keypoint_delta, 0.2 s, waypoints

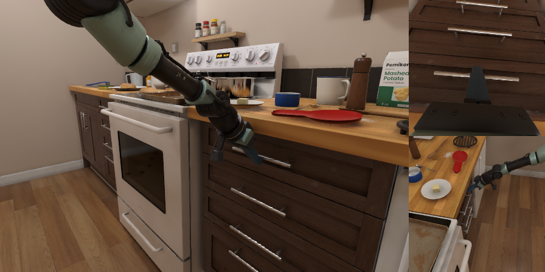R 151 236 624, 54 71 45, -64 1 77, 0. Camera 1027, 0 25 97, 100 0 0

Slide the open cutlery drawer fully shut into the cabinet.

R501500501500499501500499501
